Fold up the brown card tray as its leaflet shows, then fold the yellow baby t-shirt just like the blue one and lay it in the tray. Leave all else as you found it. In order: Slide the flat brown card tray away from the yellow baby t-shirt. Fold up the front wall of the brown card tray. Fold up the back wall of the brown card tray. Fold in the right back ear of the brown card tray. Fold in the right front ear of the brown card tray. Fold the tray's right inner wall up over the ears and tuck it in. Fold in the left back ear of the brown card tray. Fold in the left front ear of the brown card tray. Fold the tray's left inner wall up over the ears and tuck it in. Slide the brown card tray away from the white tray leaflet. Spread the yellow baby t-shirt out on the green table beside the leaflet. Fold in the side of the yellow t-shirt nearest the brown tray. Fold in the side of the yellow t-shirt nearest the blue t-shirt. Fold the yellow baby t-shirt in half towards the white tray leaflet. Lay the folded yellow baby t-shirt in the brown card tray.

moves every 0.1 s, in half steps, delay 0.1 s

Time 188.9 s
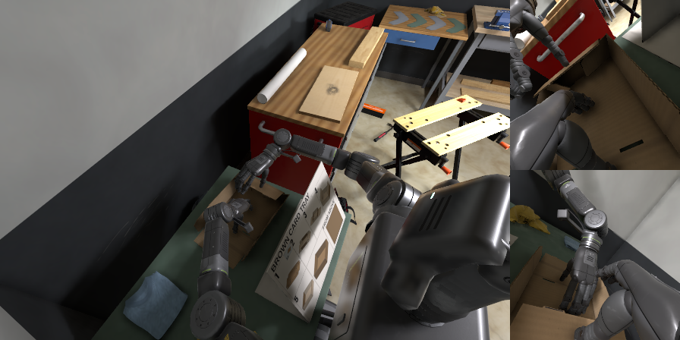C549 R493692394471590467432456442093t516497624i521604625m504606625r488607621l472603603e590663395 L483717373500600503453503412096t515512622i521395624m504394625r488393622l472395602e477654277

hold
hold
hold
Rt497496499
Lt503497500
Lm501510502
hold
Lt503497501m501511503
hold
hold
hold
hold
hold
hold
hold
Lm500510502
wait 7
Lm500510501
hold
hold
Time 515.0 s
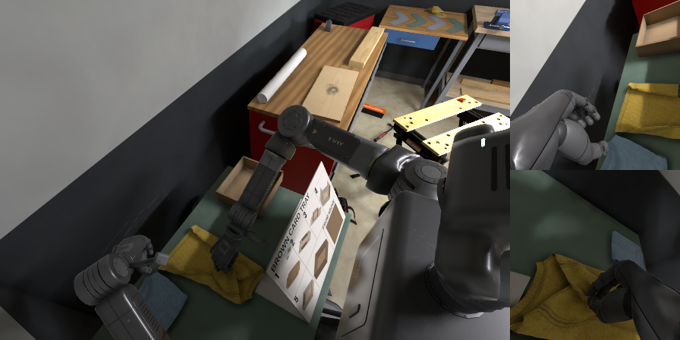C549 R476708326505600504428506431000t516546622i522558626m504555625r487550622l473553609e533613390 L422667313500600500529500404035t515478625i521428625m504428625r488427622l472425609e473655239

hold
hold
hold
hold
hold
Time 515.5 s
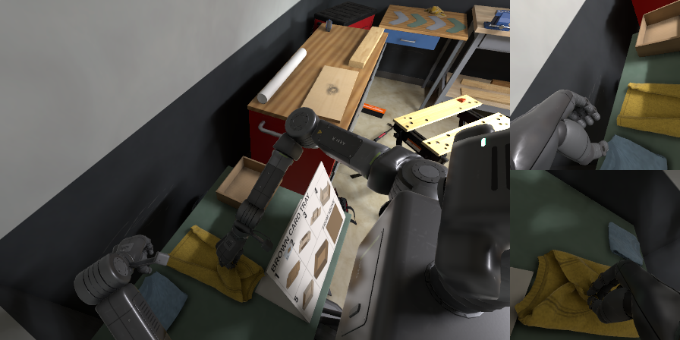C549 R478709328505600504424506436000t516546622i522558626m504555625r487550622l473553609e535615391 L422667313500600500529500404035t515478625i521428625m504428625r488427622l472425609e473655239

R503502501
R504508502
R504510502502502499500
R504508502i498483493
R503504501t501513494i499487495m500496498r500502500l499502500
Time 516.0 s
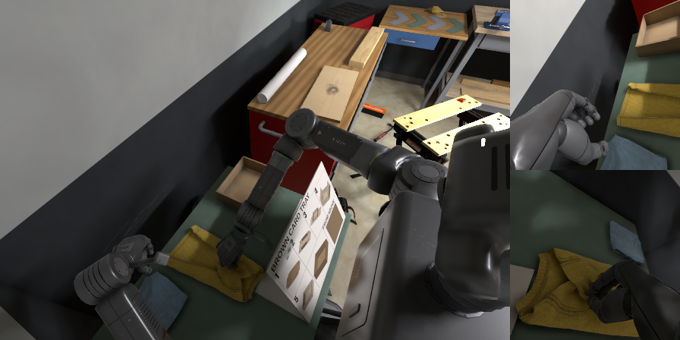C549 R478711329506600505423507436000t516546622i522558626m504555625r487550622l473553609e535616391 L422667313500600500529500404035t515478625i521428625m504428625r488427622l472425609e473655239

Rt500501500i499494498m500500499r500505500l499505500
Rt499491502i500499499m500502500r500508500l499507500 L502498499
Rt499490503i499500499m500503501l500506500
Rt499489502
R502496499t500493501i500503500m500503501r500503500l500503500
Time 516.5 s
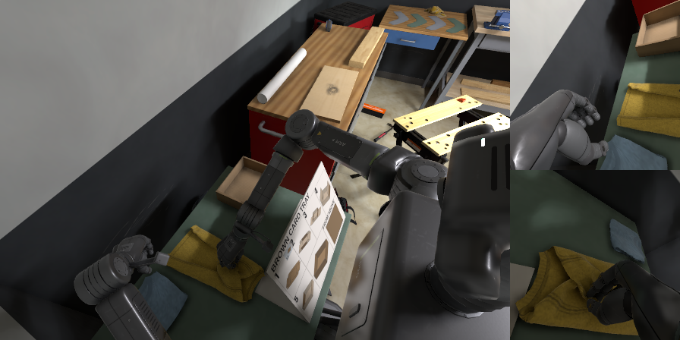C549 R478711329506600505423507436004t515538624i521557625m504557625r487558622l472560609e535617391 L422667313500600500529500404035t515478625i521428625m504428625r488427622l472425609e473655239

Ri500504500m500504500r500504500l500504500
Rm500503500
hold
Rt500498500i500503500m500502500r500502500l500502500
R502496499t500496500i500504500m500504500r500503500l500504500
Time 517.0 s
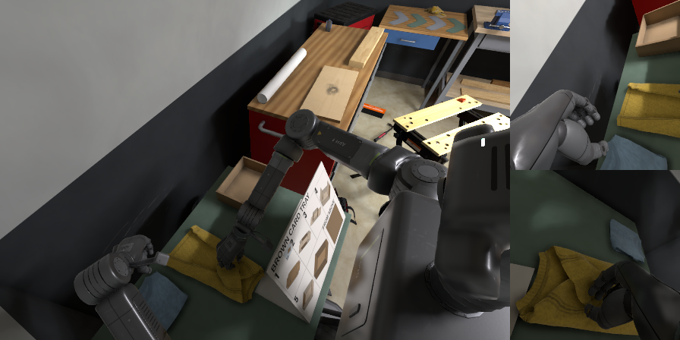C549 R478711329506600505423507436014t515533624i521562625m504561625r487562622l472564609e535616391 L422667313500600500529500404035t515478625i521428625m504428625r488427622l472425609e473655239

Rl500503500
Rm500502500
Rt500497500i500502500m500502500r500503500l500502500
R502492499m500502500l500502500
R502488499t500497500i500502500m500503500r500503500l500503500
R502484499t500497500i500503500m500503500r500503500l500503500
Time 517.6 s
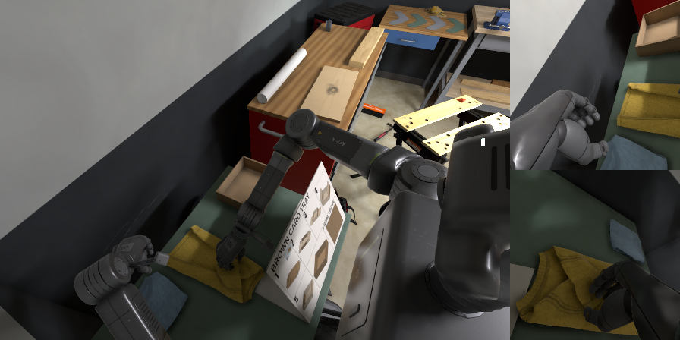C549 R478710329506600505423507436024t515527624i521566625m504566625r487567622l472569609e535615392 L422667313500600500529500404035t515478625i521428625m504428625r488427622l472425609e473655239

R502484499
R502484499t500496500i500504500m500503500r500504500l500504500
R499484498l500503500
R484470500499498503500m500502500
R471460502498496504500
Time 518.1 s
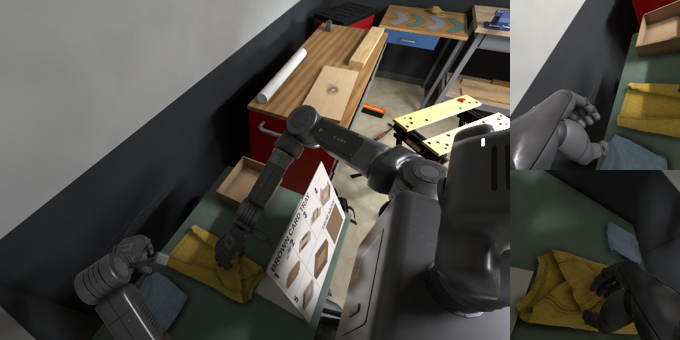C549 R478706329505600505423507436033t515523624i521571625m504570625r487572622l472573609e535612392 L422667313500600500529500404035t515478625i521428625m504428625r488427622l472425609e473655239

R476470503
hold
hold
hold
hold
R472502501500498504500e478492483
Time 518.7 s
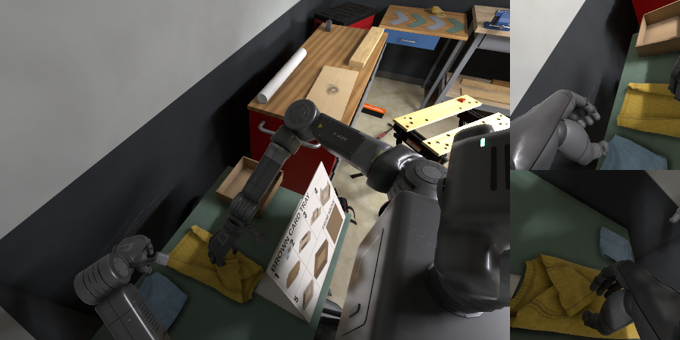C549 R474702329504600504424505435034t515522624i521571625m504571625r487572622l472574609e533608391 L422667313500600500529500404035t515478625i521428625m504428625r488427622l472425609e473655239

R440504501503496510500e462494469
R424504502505496511500e468512470
R424506502502496511500e473524472
R428506504502496511500
R428504504503496512500
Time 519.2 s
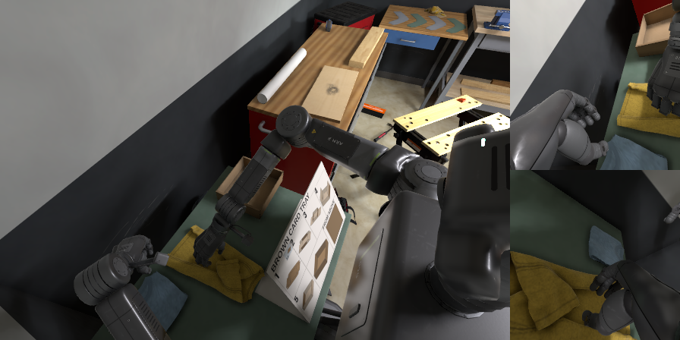C549 R457704330496600506426501432034t515522624i521571625m504571625r487572622l472574609e525611383 L422667313500600500529500404035t515478625i521428625m504428625r488427622l472425609e473654239

R429506503503496512500
R428506504503496512500
R428504504505496511500
R429506506505496511500
R440516506502496511500
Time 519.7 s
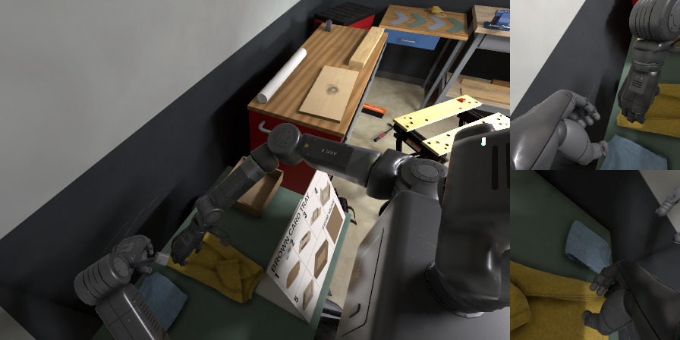C549 R437705331486599508429496430034t515522624i521571625m504571625r487572622l472574609e520622374 L422667313500600500529500404035t515478625i521428625m504428625r488427622l472425609e473654239

R450526507501496509500
R456530508501498509500
R460528508501498509500
R477518505
hold
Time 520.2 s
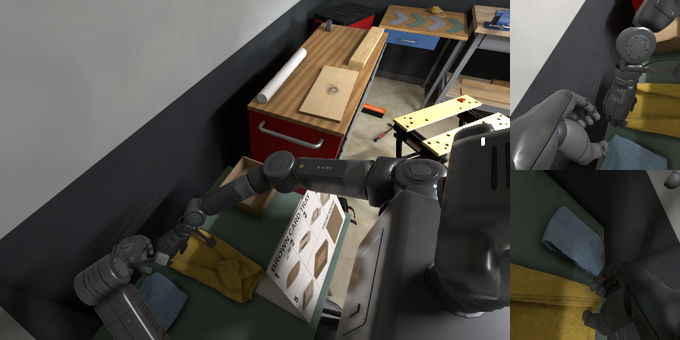C549 R423712333480598508431491428034t515522624i521571625m504571625r487572622l472574609e517636361 L422667313500600500529500404035t515478625i521428625m504428625r488427622l472425609e473654239

hold
hold
hold
hold
R503496501
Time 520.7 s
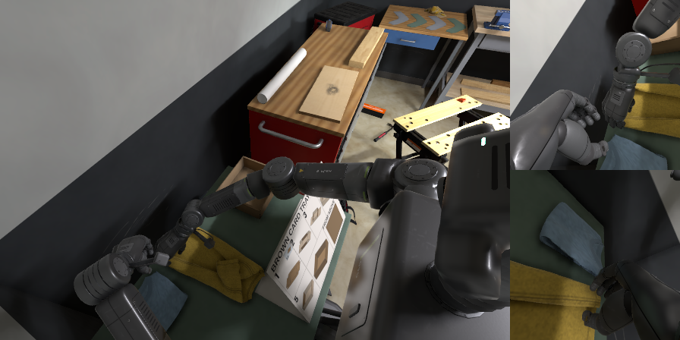C549 R423713333479597508431491428034t515522624i521571625m504571625r487572622l472574609e517635361 L422667313500600500529500404035t515478625i521428625m504428625r488427622l472425609e473654239

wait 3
R503498501
R504502502
R504504500
R504506500
R503506501
R503506501
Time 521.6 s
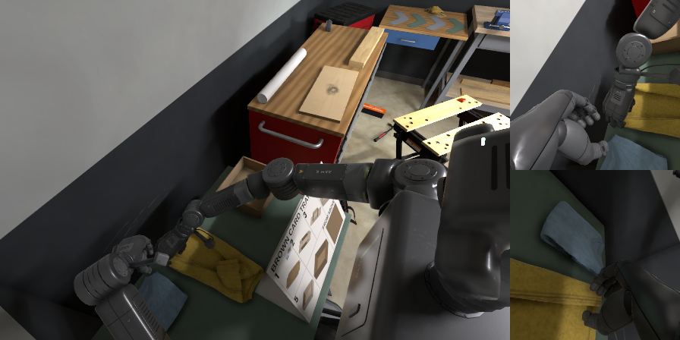C549 R423714334479597508431491428034t515522624i521571625m504571625r487572622l472574609e518637360 L422667313500600500529500404035t515478625i521428625m504428625r488427622l472425609e473654239

R503504501500502500500
R503502498
hold
R503498501
R503498501
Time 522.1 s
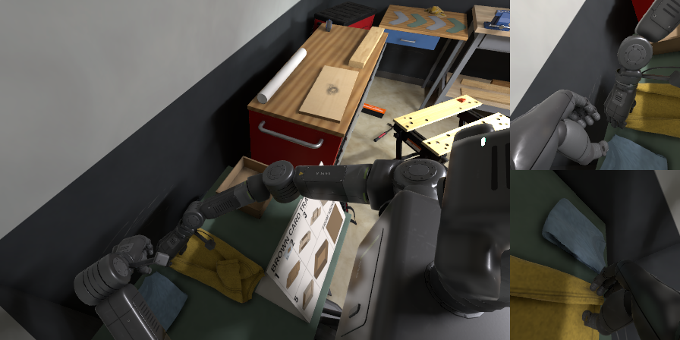C549 R423716334479597508431491429034t515522624i521571625m504571625r487572622l472574609e518637359 L422667313500600500529500404035t515478625i521428625m504428625r488427622l472425609e473654239

hold
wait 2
Rt501503500m500499500r500496500l500496500
R504496502t501508499i500497500m500498500r500494500l500494500
R507498503t502517496i500493498m500495498
Rt502524492i500487497m500493497r500496500
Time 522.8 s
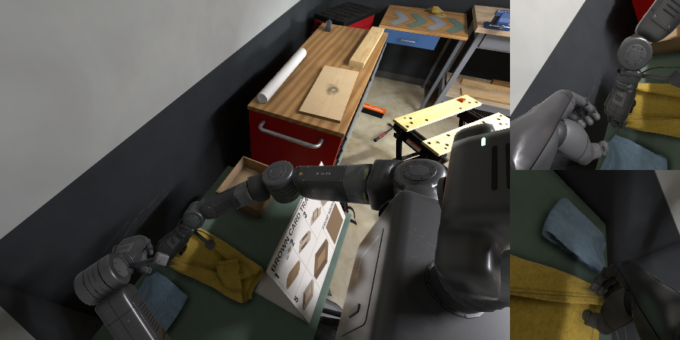C549 R423716334479597508431491429028t515527624i521570625m504570625r487568622l472569609e518637360 L422667313500600500529500404035t515478625i521428625m504428625r488427622l472425609e473654239

R505498501t502522492i500488497m500492498r500497500l500497500
R504496502i500491498
R505496504t501506498m500496500r500497500l500497500
R507496503500498500500t500505499i499494499m500497500r500496500l500497500
Rt500503500i499495499l500497500
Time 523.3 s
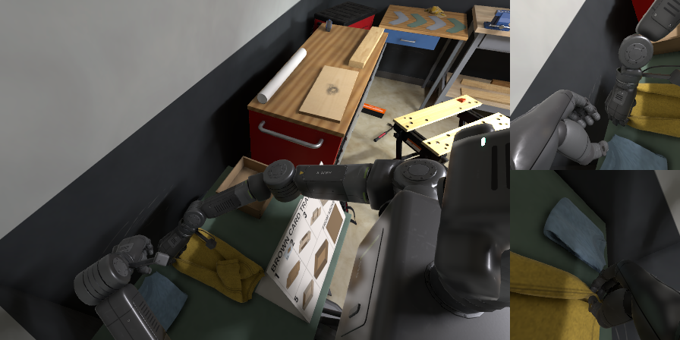C549 R424716335479597508431491428000t517546618i521560623m504562623r487563622l472565609e518638361 L422667313500600500529500404035t515478625i521428625m504428625r488427622l472425609e473654239

R505498501t500501501i500496499r500497500l500496500
Rt500497502i500497500m500499500r500497500
Rt499495503i500499501m500499501l500497500
Rt499494503i500500501m500500501
Rt499495502r500498500l500498500
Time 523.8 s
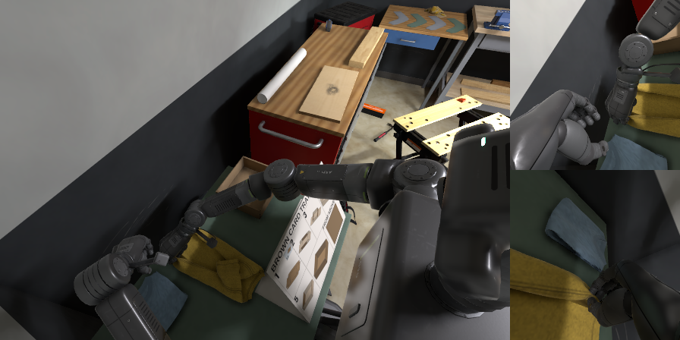C549 R424716335479597508431491428003t516542621i521559624m504560624r487558622l472560610e519638361 L422667313500600500529500404035t515478625i521428625m504428625r488427622l472425609e473654239

Rt500496501m500499500r500498500l500498500
Rt500497501
Rt500497501i500501500
hold
R503496501t500504499i500498500m500499500
Rt501511496i500495498m500497499r500499500
R503494501500502500500t502519493i500490497m501495499
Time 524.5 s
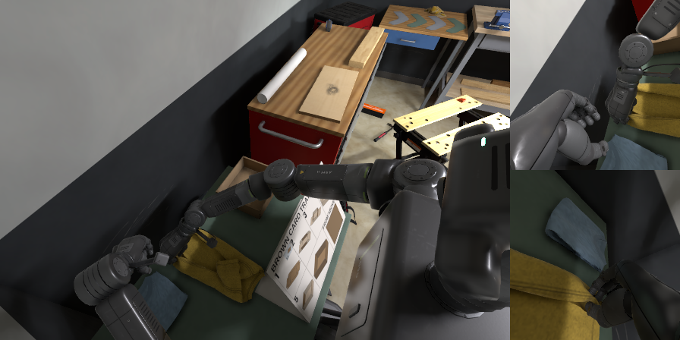C549 R424716335479597508431491428006t515538623i521559625m504559624r487556622l472558609e519638361 L422667313500600500529500404035t515478625i521428625m504428625r488427622l472425609e473654239

Rt502521491i499489496m501494498l500499500
R503492501i499489496
R505488501t502520491i499488496m500494498r500499500l500498500
R507486503i500487495r500498500
R505486504m500493497e498486513
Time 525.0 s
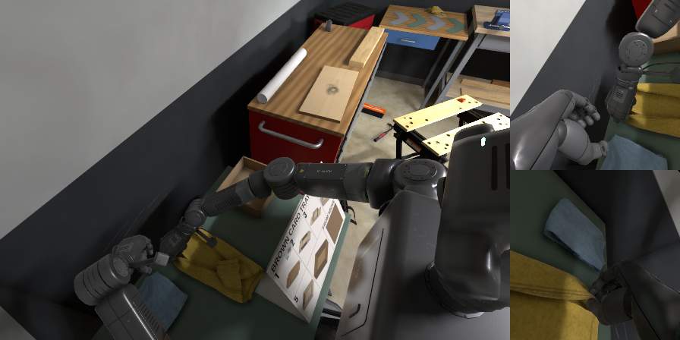C549 R425714336479597508431491428000t516543622i520558625m504557625r487555622l472557610e519636363 L422667313500600500529500404035t515478625i521428625m504428625r488427622l472425609e473654239

R505486504t503521490i500486495r500498500l500498500
R505486504m500493497
R505486501
R507486503
hold
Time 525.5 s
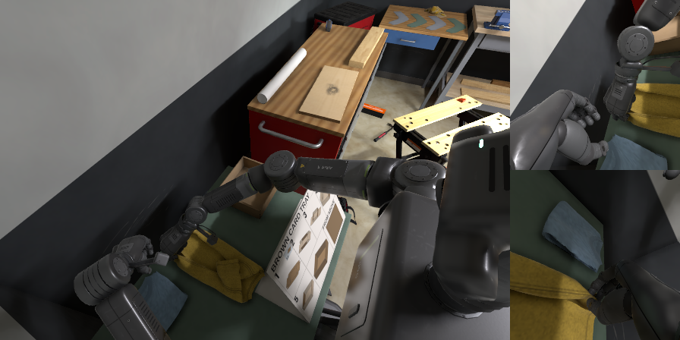C549 R425711336479597508431491428000t516543622i522558625m504557624r487553622l472554610e519633367 L422667313500600500529500404035t515478625i521428625m504428625r488427622l472425609e472655239

hold
hold
hold
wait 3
R504490500
R505484501
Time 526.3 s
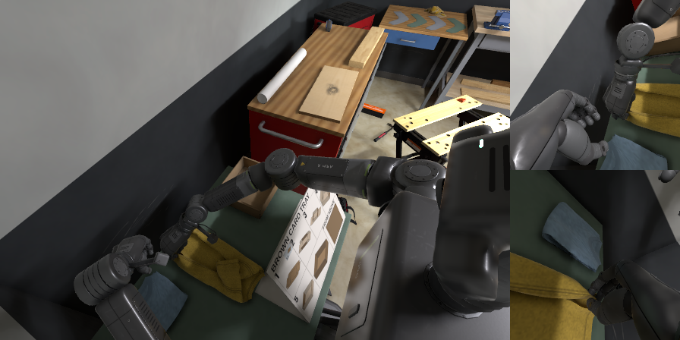C549 R426710337479598508431491428000t516543622i522558625m504557625r487553622l472554610e519632368 L422667313500600500529500404035t515478625i521428625m504428625r488427622l472425609e472655239

R505480504
R506482506
R506482506
R506482506
hold
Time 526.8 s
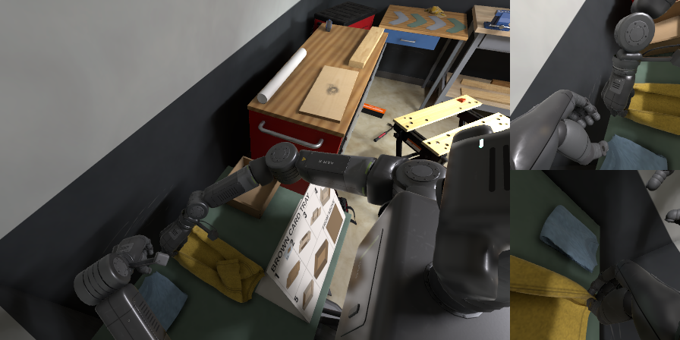C549 R426706338479597508431491428000t516543622i522558625m504557625r487553622l472554610e520629371 L422667313500600500529500404035t515478625i521428625m504428625r488427622l472425609e472655239

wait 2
R502496499
hold
R500502496
R495508489
R492512484
R491514485501498502500
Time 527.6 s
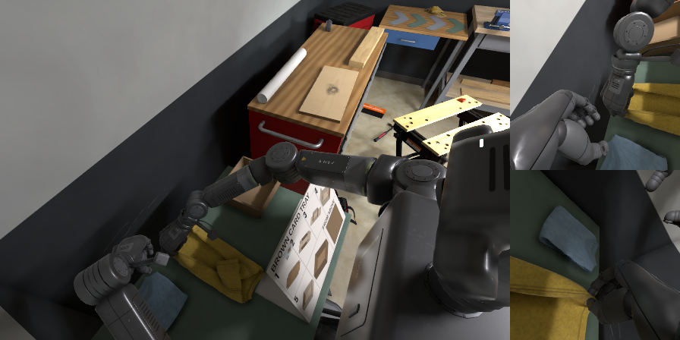C549 R425707337479597508431491429000t516543622i522558625m504557625r487553622l472554610e519631368 L422667313500600500529500404035t515478625i521428625m504428625r488427622l472425609e472655239

R493514488
R497512490
R499512491
R499512491
R498512492
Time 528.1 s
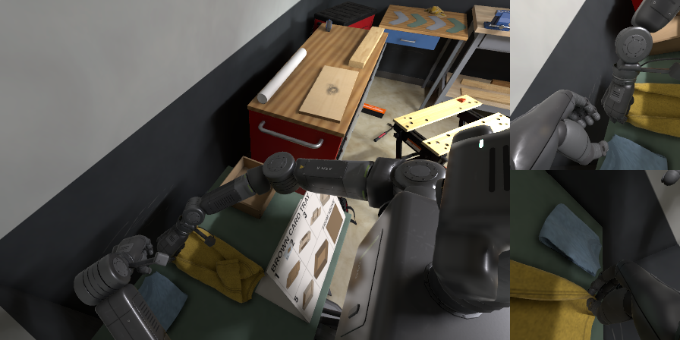C549 R423711334479597508431491428000t516543622i522558625m504557625r487553622l472554610e518634363 L422667313500600500529500404035t515478625i521428625m504428625r488427622l472425609e472655239

R498512492
R499506494
R501500497
hold
hold
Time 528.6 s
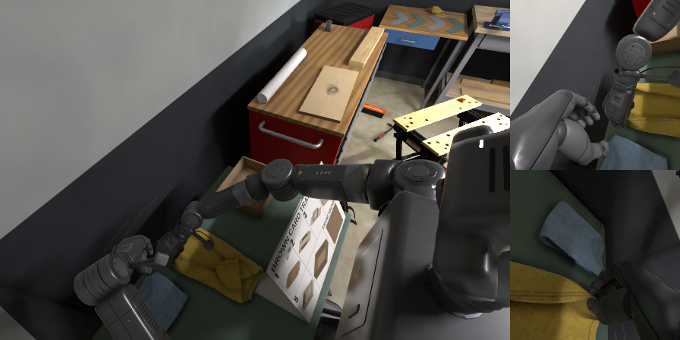C549 R422714332479597509431491428000t516543622i522558625m504557625r487553622l472554610e517636360 L422667313500600500529500404035t515478625i521428625m504428625r488427622l472425609e472655239

hold
R501496497t502518492i498487496
Rt501512495i498491497m501496499r500501500l500502500
R501498497t500500499i499497499m501500500r500505500l500505500
R501498497t499491502i500503500m500505501r500509500l500507500
Ri500502501m500503501r500506500l500506500
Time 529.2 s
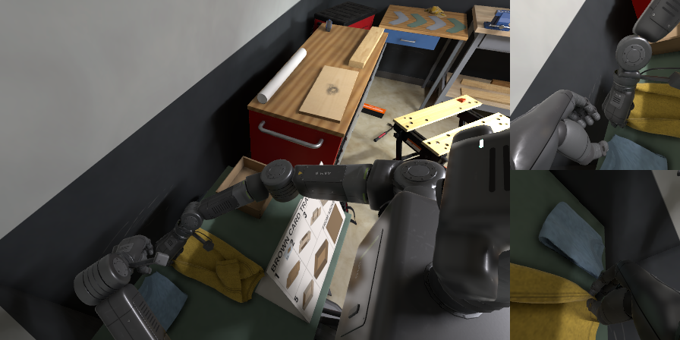C549 R422714332479597509431491428001t516541623i521557625m504557625r487555622l473557609e517636359 L422667313500600500529500404035t515478625i521428625m504428625r488427622l472425609e472655239

R502496496499500498500t499487502i500507501m500507501r500507500l500507500
R502496496t500493501i500505500m500504500
Rl500504500
hold
Rt500501500
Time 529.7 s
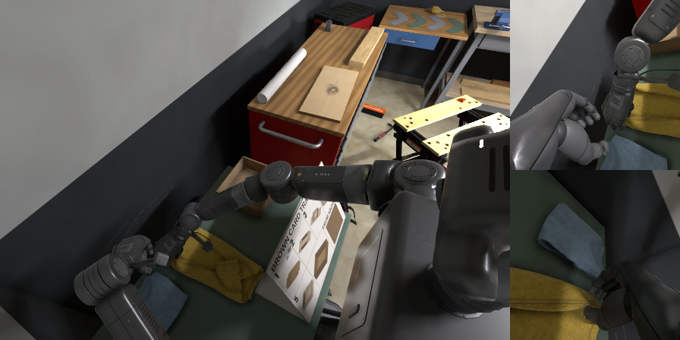C549 R422714331479598508431491428019t515530625i521564625m504564625r487564622l473566610e516636358 L422667313500600500529500404035t515478625i521428625m504428625r488427622l472425609e472655239

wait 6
R504498502t500501500i500498500m500499500r500499500l500498500
Rt500503500m500497500r500497500l500497500
Rt500505499m500499500r500494500l500494500
Rt501512497i500496499m500497499l500495500
Rt500501500i500499500m500499500r500498500l500498500
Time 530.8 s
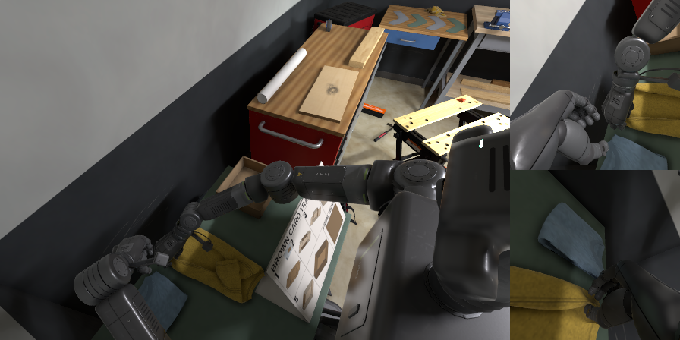C549 R422714331479598508431491428011t515536624i521562625m504562625r487559622l473561610e516636358 L422667313500600500529500404035t515478625i521428625m504428625r488427622l472425609e472655239

R504498502499502503500t501506498i500497499m500498499r500498500l500497500
Rt499497501i500500501m500499500r501500500l500499500
R505498501500500500500t500500501i500497501m500496501r500498500l500498500
Ri500497501m500496501
R503496501t500503500i500494499m500495500r500496500l500496500
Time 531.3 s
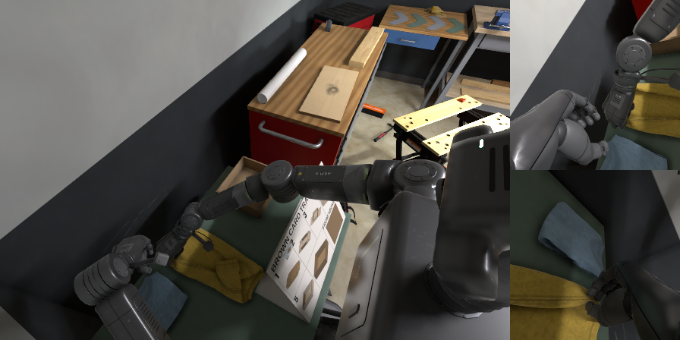C549 R422714332479597508431491428006t515537624i521558626m504558626r487557622l473559610e517637359 L422667313500600500529500404035t515478625i521428625m504428625r488427622l472425609e472655239

Rt500505500i500493500m500494500r500494500l500494500
Rt500505500i500494500m500494500r500494500l500494500
Rt500504500i500494499m500495500r500494500l500494500
Rt500507500i500493498m500494500r500495500l500495500
Rt500506499i500493498m500495499
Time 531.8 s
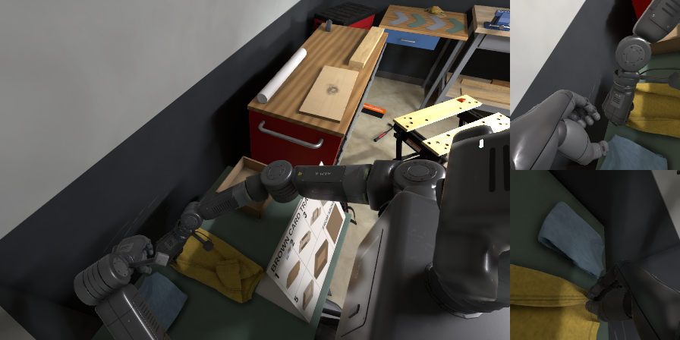C549 R422714332479597508431491428000t515539626i521553626m504551626r487549622l472551610e517637359 L422667313500600500529500404035t515478625i521428625m504428625r488427622l472425609e472655239

Rt501514495i499490497m500496498
Rt502528489i498483493m501491495
Rt503536485i497480491m501489495
hold
Rm501490495
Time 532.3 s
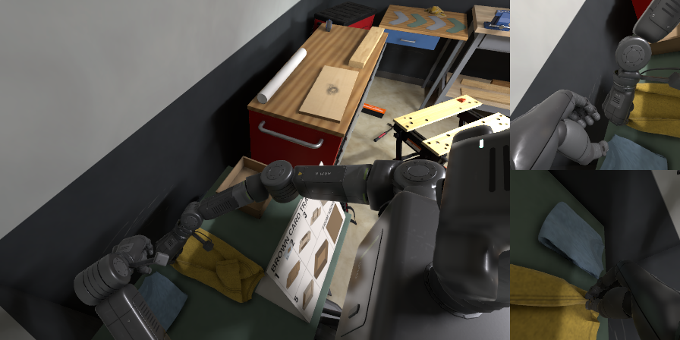C549 R422714332479597508431491428000t516541626i523552626m504548626r487547622l472549610e517637359 L422667313500600500529500404035t515478625i521428625m504428625r488427622l472425609e472655239

Rt503534485
hold
hold
hold
R505492501
R507486503
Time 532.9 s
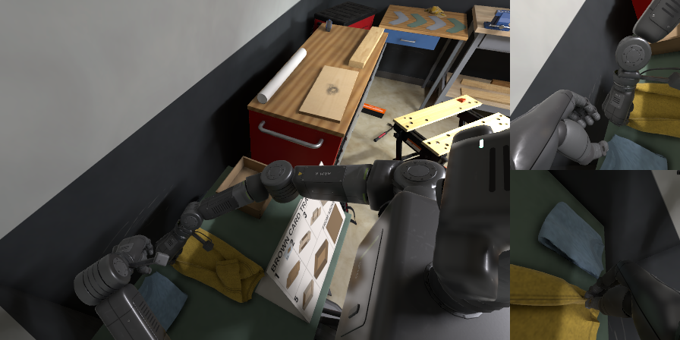C549 R422714332479597508431491428000t517542626i523552626m508549627r487547622l472549610e517636360 L422667313500600500529500404035t515478625i521428625m504428625r488427622l472425609e472655239

R507482503
R507482503
R508486509
R510488513e502486515
R513488513
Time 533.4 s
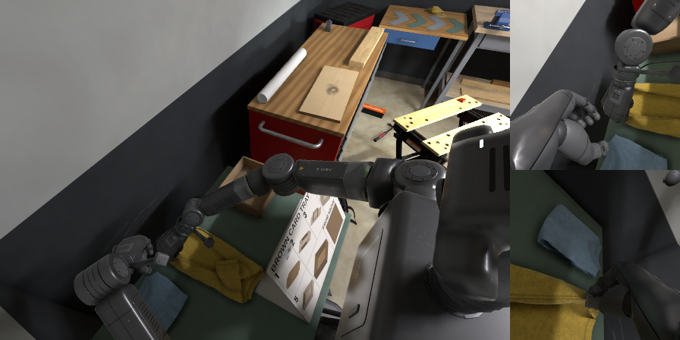C549 R424711334479597508431491428000t517542626i523552626m508549627r487547622l472549610e518633364 L422667313500600500529500404035t515478625i521428625m504428625r488427622l472425609e472655239

R512488516
R513490513
R513488513
R510492508
hold
